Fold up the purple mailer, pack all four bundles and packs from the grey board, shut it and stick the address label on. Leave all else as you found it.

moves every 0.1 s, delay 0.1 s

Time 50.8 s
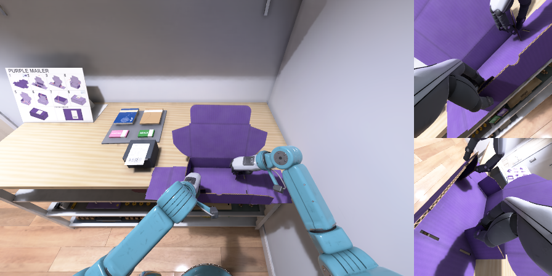C545 R533634335499597525403493524000t516540623i521553625m505549624e578607255 L491633311500600500492500400019t514470625i521437626m504436625e435611244 E500546

R498508498 L502501497499500500500t501493498i500504499m500501499
L501492498t501496499i500502499
L501480500t500500501i500499500m500498500
L500473502t500503501m500497501
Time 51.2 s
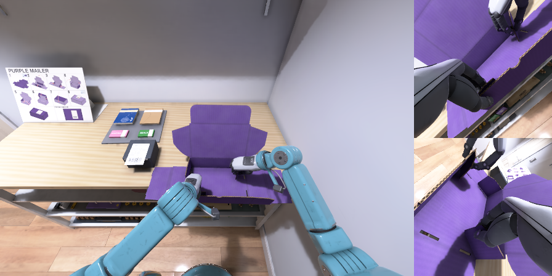C545 R533634335499597525403493524000t516540623i521553625m504549624e578607255 L491629310500600500492500400017t515469625i521438625m504437625e436611246 E500546

L498472502t500501500m500498501
L489479502499505497500t500500499i500499500m500498500e491497510
L478487503498511493500m500499500e468495505
L469494504497514491500t500505500i500494500m500495500e455493498
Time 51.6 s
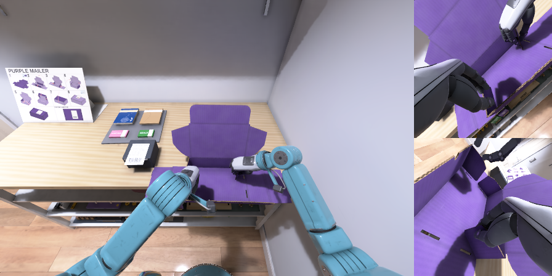C545 R533634335499597525403493524000t516540623i521553625m504549624e578607255 L487620310505600498485499401021t515471624i521436626m504434625e431610249 E500546

L466496504497515490500t500501500i500498500m501500500
L465499503498515490500t500505500i500494500m500495500
L465501502498515489500t501500500i500500499m500501500
L464505501499512488500t501506500i500495500m500495500
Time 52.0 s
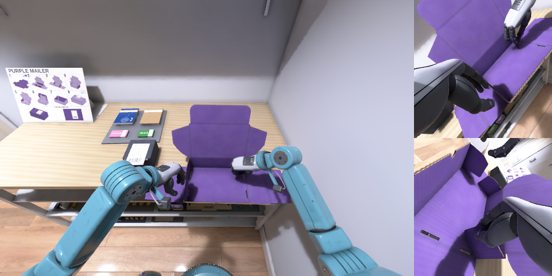C545 R533634335499597525403493524000t516540623i521553625m504549624e578607255 L473619311518598493463500407029t515475625i521431625m504431625e411605245 E500546

L461510499501507488500t500501500i500499500m499500500
L460514496502503488500t500506500i500494500m500494500
Rt493528485i498473485m500499500 L460518494502502487500t500501500i500499500m500499500
L460520494502502487500t500505500i500495500m500495500e476482464
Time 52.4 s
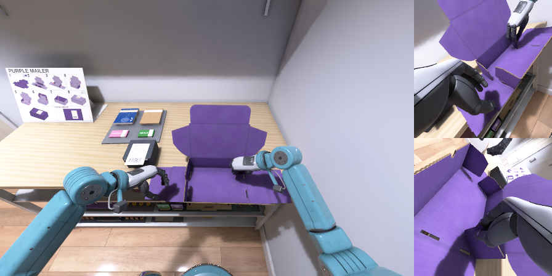C545 R533634335499597525403493524000t516540623i521553625m504550624e578607255 L457624310535593493457510410037t515479625i521427625m504427625e396597230 E500546

L459520494503502487500t500501500i500499500m500499500e482483471
L460519494503502488500t500506500i500494500m500495500e487487477
L460520495502502488500t500501500i500499500m500499500e494492484
L460520495502503488500t500505500i500495500m500495500e502499491
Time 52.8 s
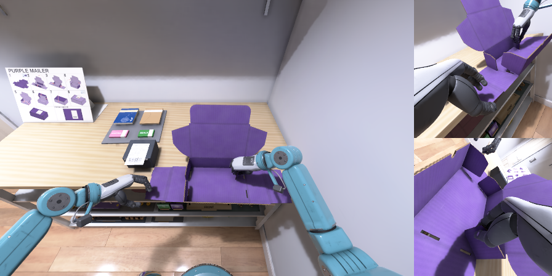C545 R533634335499597525403493524000t516540623i520553625m504550625e578607255 L440632307551586495457521412044t515483625i521423625m504423626e390592219 E500546

L461519494503503487500t500509500i500492500m500491500e506505496
L473513496502502491500i500492500
L488506499501501496500
hold
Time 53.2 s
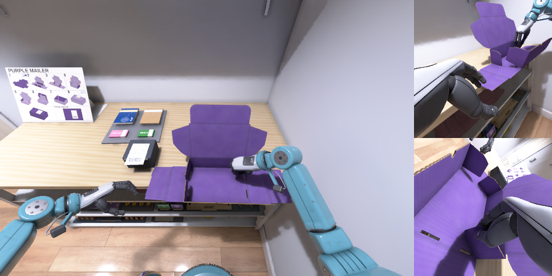C545 R533634335499597525403493524000t516540623i520553625m504550625e578607255 L429637305562579497458529414060t515491625i521416625m504415626e392593218 E500546

hold
hold
hold
R503508496498501500500 L500517498500499498500t500501500i500499500m500499500
R508508494498502500500 L499533496500499496500t500502500i500498500m500498500
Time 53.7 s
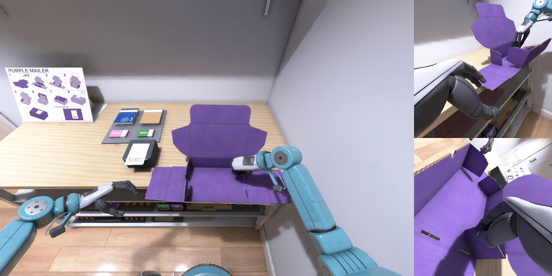C545 R533634334499597525403493525000t516540623i520553625m504550625e579607254 L429639305562578497458530414062t515492625i521415625m504414625e393594219 E500546

R511508494498503500500 L498541495500499495500i500498500
R511508495498503500500 L498538496500499496500
R508507497498502499500t494527486i498475486m500496498 L499524498
L500508500
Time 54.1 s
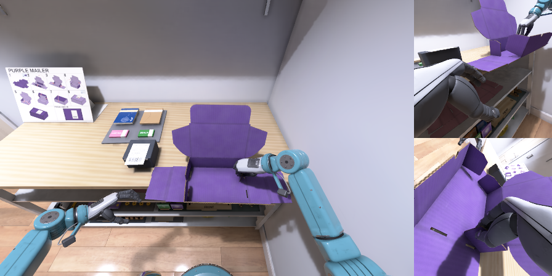C545 R537634332500597525405492529000t513540623i521552625m504553626e581607251 L429654303567574498461533414065t515493625i521413625m504413625e400600222 E500546

Rt496527486m500493497
hold
hold
Le510506500
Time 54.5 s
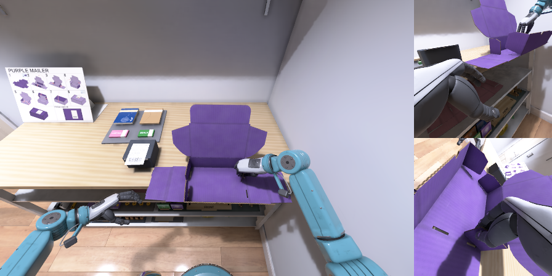C545 R537634332500597525405492529000t513540623i521551625m503552626e581607251 L429654303567574498461532414065t515493625i521413625m504413625e400600222 E500546

Le520512501
Le525514502
L500501501500500500500e526513504
L500501500e525512506
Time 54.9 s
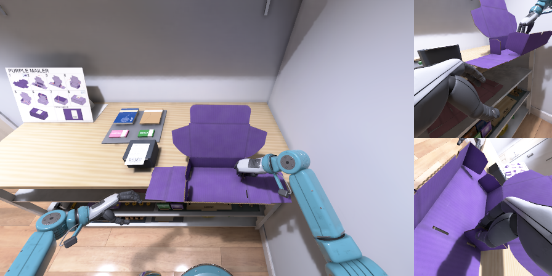C545 R537634332500597525405493529000t513540623i521551625m503552626e581607251 L429654303567574498462533414065t515493625i521413625m504413625e410605223 E500546

Le516507504
hold
Rt498527486i498477487m501493496
hold
hold
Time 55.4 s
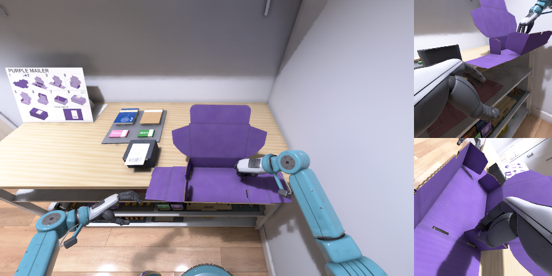C545 R537635332500597525405493529000t513540623i521551625m504552625e581607251 L429654303567574498461533414065t515493625i521413625m504413625e414607224 E500546

R500507499
R497507499 L497500501 B500498500
R494507500 L494500501 B500494500
R491507499 L491500500 B500490500
R490507499 L490500500 B500488500
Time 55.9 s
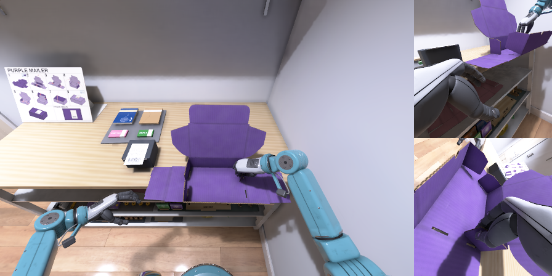C545 R535635332500597525405493529000t513540623i521551625m504552625e580608251 L426654303567574498461532414065t515493625i521413625m504413625e413607225 E500546

R489507499 L488500501 B500488500
R489507500 L488500501 B500489500
R491507500t499527486 L491501501 B500491500
R495507500 L495501500 B500495500
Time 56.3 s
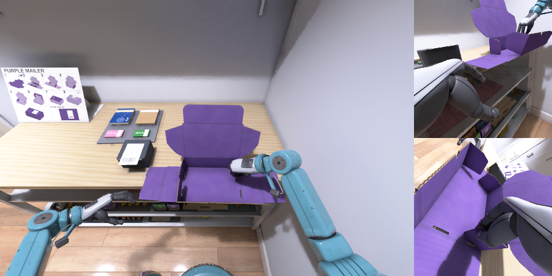C545 R531635332500597525405492529000t513540623i521551624m504552625e577608252 L422654303567574498461533414065t515493625i521413625m504413625e410606227 E500546

R498507500
hold
hold
L500500501
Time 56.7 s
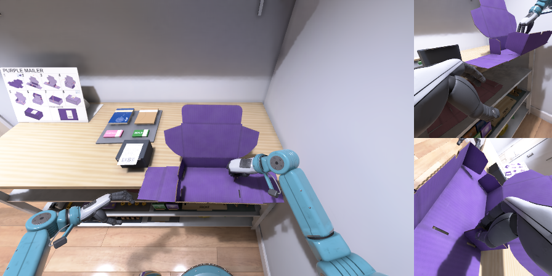C545 R530635332500597525405493529000t513540623i521551624m504552625e577608252 L421654303567574498461533414065t515493625i521413625m504413625e410606227 E500546

Rt500528487
hold
hold
R500498500500500500500 Le496498499
Le485492495
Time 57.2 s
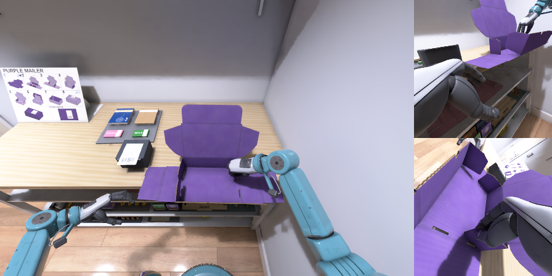C545 R530634332500597526405492529000t513540623i521551624m504552625e577608252 L421654303567574498461532414065t515493625i521413625m504413625e409605226 E500546

Le475486493
Rt501528486m501492496 Le472483494
L500500500e472482497
Le473481500
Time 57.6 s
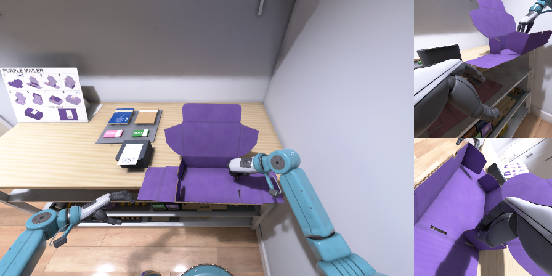C545 R530634332500597525405492530000t514540623i521551624m504552625e577608252 L421654303567574498461532414065t515493625i521413625m504413625e398599224 E500546

Le475480503
Le477480505
Le478481507
L501501500e481482508
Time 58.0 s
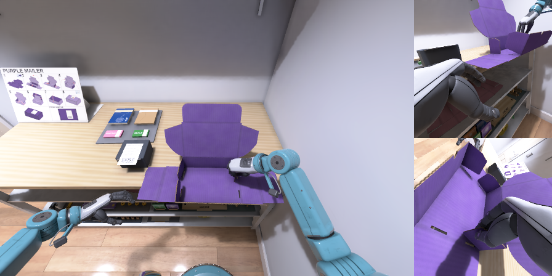C545 R530634332500597525405492529000t514540623i521551624m505552625e577608252 L421654303567574498461532414065t515493625i521413625m504413625e388590226 E500546

L512502501e491491505
L523503502501500500500e501501501
L524496502
Rt502528486i498478488m500491495 L517484502500499500500
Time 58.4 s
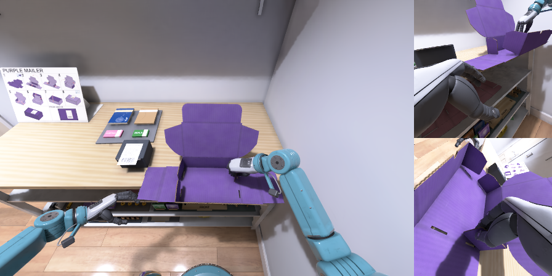C545 R530634332500597525405492529000t514540623i521551624m505552625e577608252 L428654304567574498461533414065t515493625i521413625m504413625e386588227 E500546

L511471501498497501500
L510461500497496503500
L513458500498494504500i500499500
L517459500500493505500e475458500
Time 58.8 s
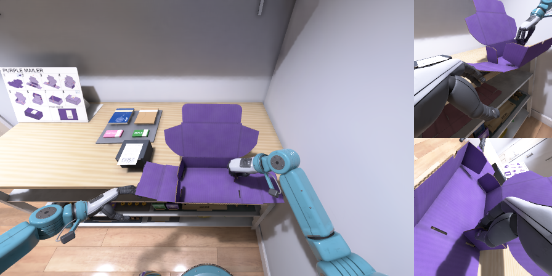C545 R530634332500597525405492529000t514540623i521551625m504552625e577608252 L433639304564577500465528411065t515493625i521413625m504413625e377577223 E500546

L524463500504492506500
R500501500 L530466499509491507500
L535472499512491506500
L537479499513490506500i501499500e496490522
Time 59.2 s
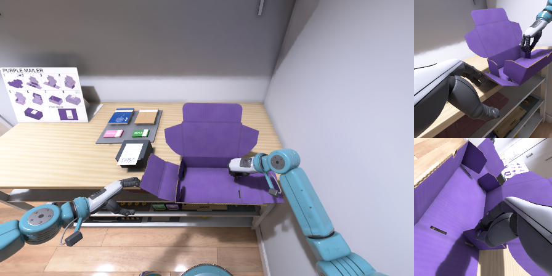C545 R530634332500597525405492529000t514540623i521551624m504552625e577608252 L445626304555582516474535410065t515493625i521413626m504413625e369561229 E500546

L537488500513489506500e506516512
L538495499512489506500e515538502
L539499499513489505500
L538503500513489504500
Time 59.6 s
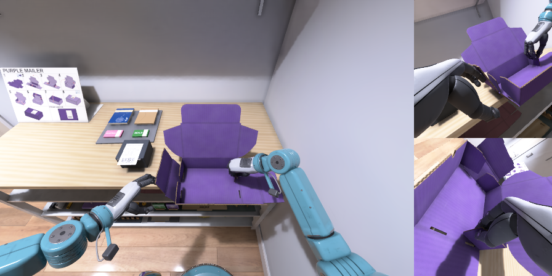C545 R530634332500597525405492529000t514540623i521551624m504552625e577608252 L460622305544581539485550415066t515493625i521413625m504413625e375574231 E500546

L531505500511487501500
L522505500509485497500
L516505500508485495500
L513505501507485494500
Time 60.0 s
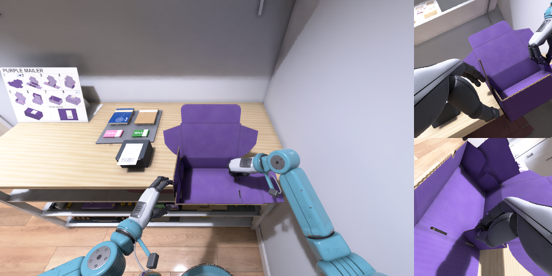C545 R530634332500597525405492529000t514540623i521551624m504552625e577608252 L470623306535573559503562421066t515493625i521412625m504413625e391593224 E500546

L513504503505486495500e538526481
L512503505504488498500e536522486
L511502510501493503500e527517497
Rt503528486i498479489 L509501515498498507500
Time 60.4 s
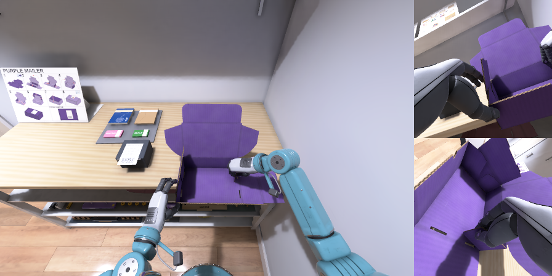C545 R530634332500597525405492530000t514540623i521551625m504552625e577608252 L475625308526568568518566427066t515494625i521412625m504413625e405602218 E500546

L508500517496501509500t501500500
L509500515496503511500
Ri498477487 L509501510498505513500i501501500
L508502504500508515500t501499500
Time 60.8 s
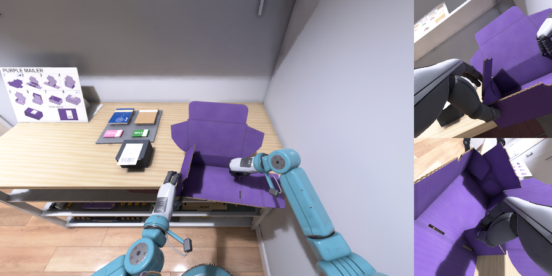C545 R530634333500597525405493530000t515540623i521552625m504550624e577608252 L477625314516574565507565424067t515495624i520412625m504413625e409605224 E500546

L506502501501508511500i502501500
hold
hold
Li502502500
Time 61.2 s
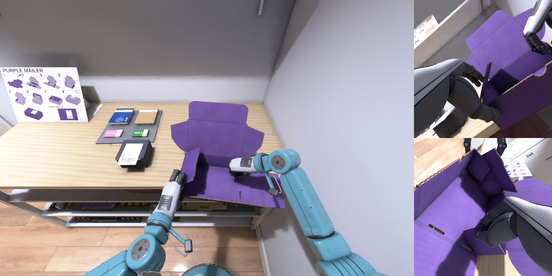C545 R530634333500597525405493530000t516539623i521552625m504550624e577608252 L479625314513575565496566425067t515494624i521412625m504413625e408605226 E500546

hold
R498504499 L494500500498505499500
R498507499 L485499499495511495500i502502500
R498509499 L479497499493515492500
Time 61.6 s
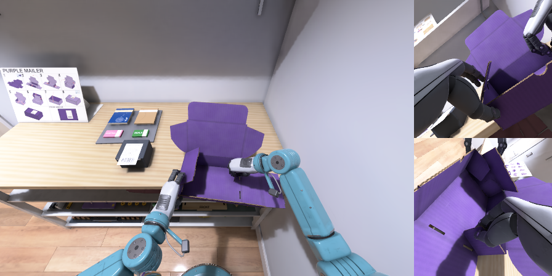C545 R530634333500597525405492530000t516539623i521552625m504550624e576608252 L476624314520576562493564423067t516494624i522411625m504413625e401601228 E500546

R499511500 L477497499493516492500i501504501
R500511499 L477497499493516492500t499500500i500504501
Rt503530485i498479489m501492495 L476496500492515493500
R500511499 L471496502489514495500i499502500
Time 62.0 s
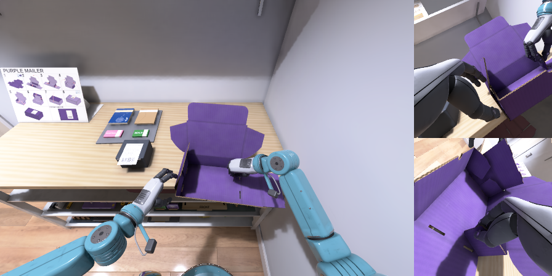C545 R530635333500596526405492530000t516540623i521552625m504550624e577608252 L467623312541578546482557420065t515494624i522414626m504413625e383585232 E500546

L466495504487513496500
L462498506487512497500i499500500
L460502507487512497500i499498500
L459508507486511496500
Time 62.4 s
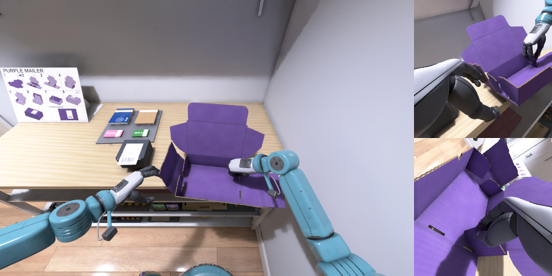C545 R530635333500596526405492530000t516540623i520552625m505550624e577608252 L452623313552582523469543415065t515494624i521415626m504413625e371565237 E500546

L459513507486511495500i500498500e495485505
L470512505490508496500e500499501
Le501502500
hold
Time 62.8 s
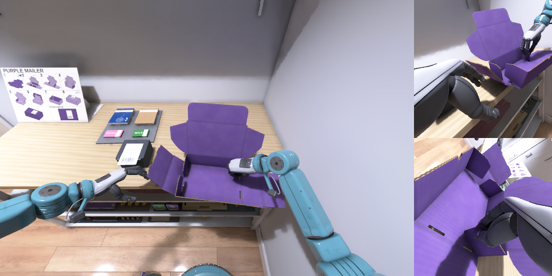C545 R530635333500596526405492530000t516540623i520552625m505550624e577608252 L440627314558581505462532413066t515494624i521413626m504413625e370562238 E500546

L501500501
hold
L500500501499500500500e501504498
Le502509493
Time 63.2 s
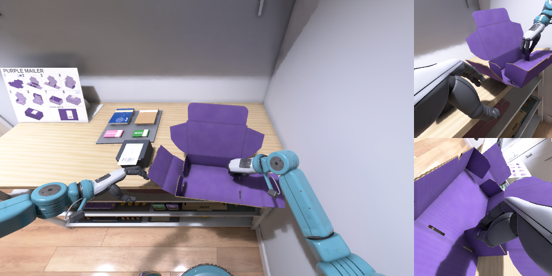C545 R530635333500596526405492529000t516540623i520552625m505550624e577608252 L440626314558581505462532413066t515494624i521413626m504413625e370562238 E500546

Le504513491
Le505514489
Le506516488
Le508519487
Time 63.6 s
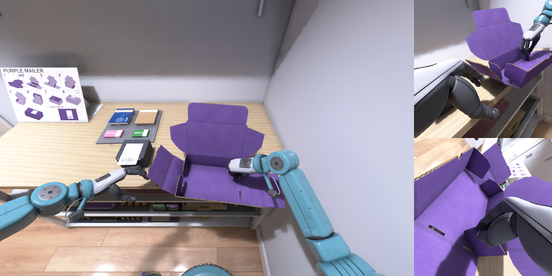C545 R530635333500596526405492529000t516540623i520552625m505550624e577608252 L440626314558581504462532413066t515494624i521413626m504413625e372568234 E500546

Le511523485
Le515527484
Le519530483
Le524533484
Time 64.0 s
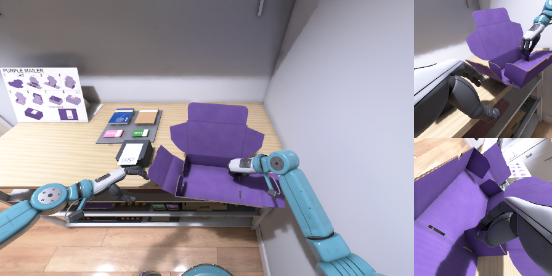C545 R530635333500597526405492529000t516540623i520552625m505550624e577608252 L440626314558581504462532413066t515494624i521413626m504413625e379579227 E500546

Le529535485
Le534536487
Le527526492
hold
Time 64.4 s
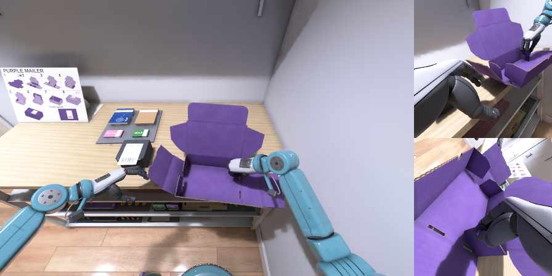C545 R530635333500596526405492529000t516540623i520552625m505550624e577608252 L440627314558581504462532413066t515494624i521413626m504413625e391593222 E500546

hold
hold
L514496497505496502500
L527491493509492504500
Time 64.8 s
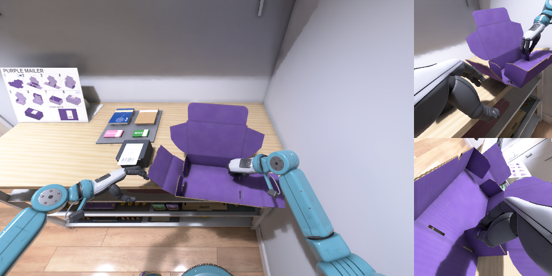C545 R530635333500597526405492529000t516540623i520552625m505550624e577608252 L442626314557582508463533413066t515494624i521413626m504413625e392593220 E500546

L534489491511491504500e520511474
L534491493512491503500e531517475
L533495496512491503500
L532499497511490503500
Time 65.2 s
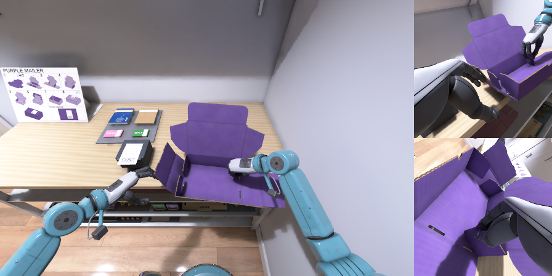C545 R530634333500597526405492530000t516540623i520552625m505550624e577608252 L456622311550582529473546416066t515494624i521413626m504413625e404599209 E500546

L531502497511490502500
L529504497511491502500
L518504499507494501500i500500499
L507502501
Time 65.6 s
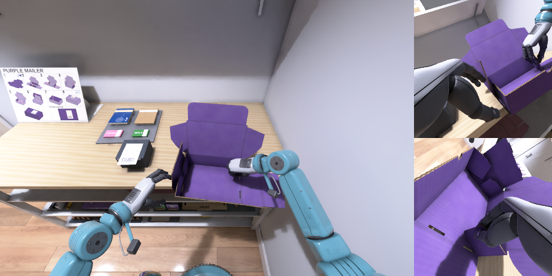C545 R530634333500596526405492529000t516540623i520552625m505550624e577608252 L467623311543578546482557420066t515494624i521413625m504413625e422604201 E500546

hold
L500501501
Li501499500
hold
Le491498503
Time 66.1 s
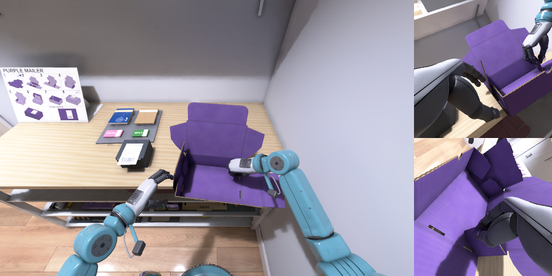C545 R530634333500597526405492529000t516540623i520552625m505550624e577608252 L467623311543577546483558420066t515494624i521413625m504413625e423604201 E500546

Li500500501e476495507
Le467492510
Le468491512
Le471491512
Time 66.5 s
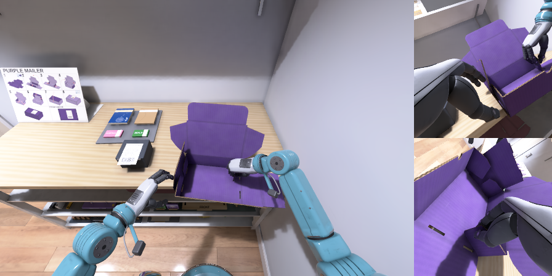C545 R530635333500597526405492529000t516540623i520552625m505550624e577608252 L467623311543578546482557420066t515494624i521412626m504413625e412601204 E500546

Le474491513
Le476491513
Le478491513
Le479491514
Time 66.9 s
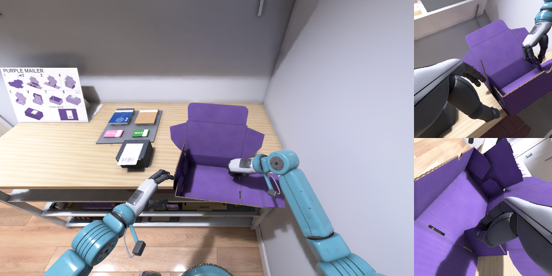C545 R530635333500596526405492529000t516540623i520552625m505550624e577608252 L467623311543577546482558420066t515494624i521412626m504413625e402598209 E500546

Le480491515
Le481490516
Le481489517
Le481488519
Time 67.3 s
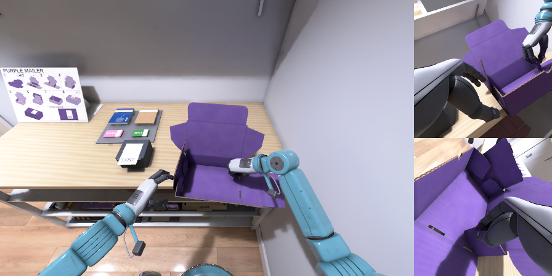C545 R530635333500597526405492529000t516540623i520552625m505550624e577608252 L467623311543577546482558420066t515494624i521412626m504413625e393594216 E500546

Li500500499e481487520
Le481486523
Le481484525
Li501501500e487487520
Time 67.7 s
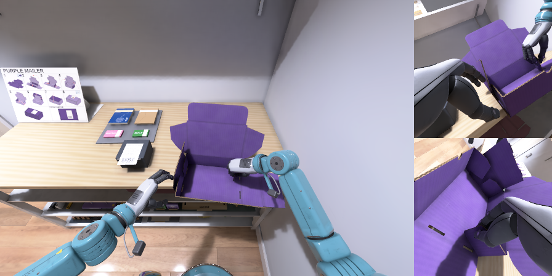C545 R530635333500596526405492530000t516540623i520552625m505550624e577608252 L467623311543577546482558420066t515494624i521412625m504413625e385588225 E500546

hold
hold
L501501501
L506502501502494497500
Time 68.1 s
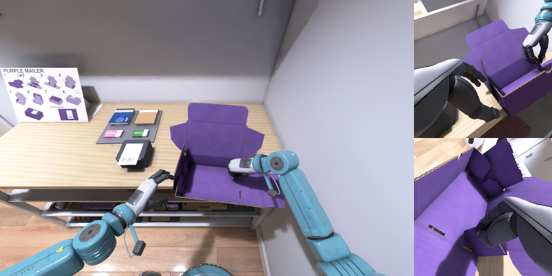C545 R530635333500596526405492529000t516540623i520552625m505550624e577608252 L467623311543577546483558420066t515494624i521413625m504413625e384586227 E500546

L510504500505488495500i500500501
L513505500506485494500
L513504501506485494500
L512504503504486496500
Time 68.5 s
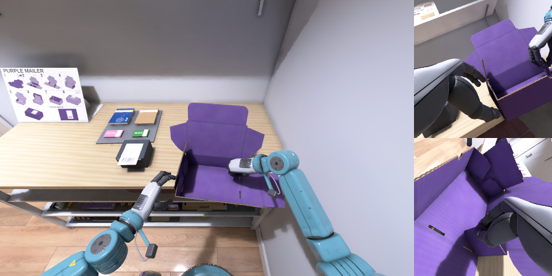C545 R530635333500596526405492529000t516540623i520552625m505550624e577608252 L471624311540571558500564423066t515494624i521413626m504413625e400598215 E500546

L512503505503489498500
L511502510501494503500
L510501514498498508500
L509500515497501511500
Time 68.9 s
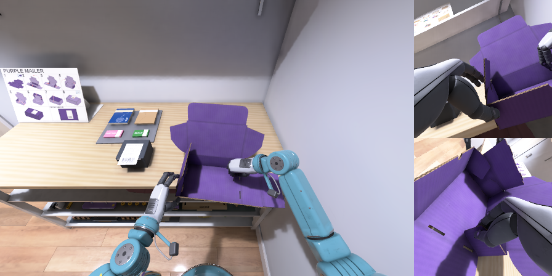C545 R530635333500596526405492529000t516540623i520552625m505550624e577608252 L475625314531569566510566426066t515494624i521413626m504413625e410604215 E500546

L509501512498503512500
L509502507500506514500t501499500i500500499
L508503503502508514500
L505502501501506509500
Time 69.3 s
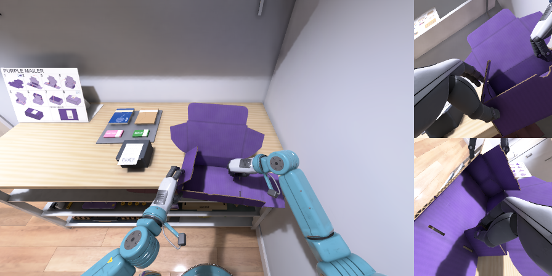C545 R530635333500596526405492530000t516540623i520552625m505550624e577608252 L478625318521574564494566425067t515495624i520412625m504413625e410605223 E500546

L503502501
Li502501500
L502502501500501500500t501498500i502502501
hold
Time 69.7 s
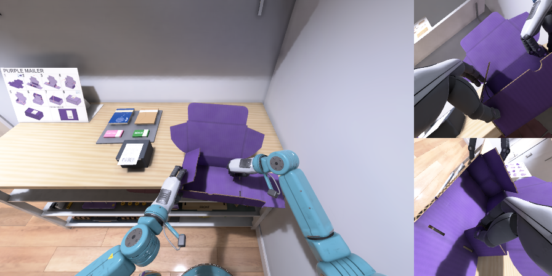C545 R530635333500596526405492530000t516540623i520552625m505550624e577608252 L479625318519575563488566426067t515495624i520411625m504413625e409605224 E500546

Li502502501
Lt500497500
Li502502500
hold
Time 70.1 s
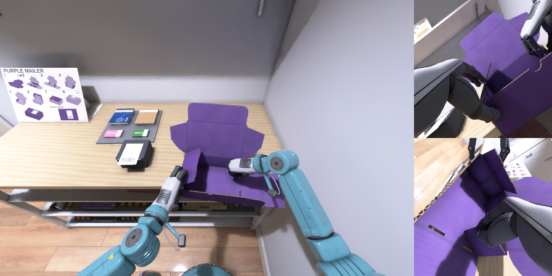C545 R530635333500596526405492530000t516540623i520552625m505550624e577608252 L479625318519575564488566426067t515494624i521412626m504413625e409605223 E500546

R501510499 L503502502500504504500
R501509499 L505504502499509510500i501503500e485494520
R501507499 L506506502498513513500
R500506499 L505508502498514514500t501498501
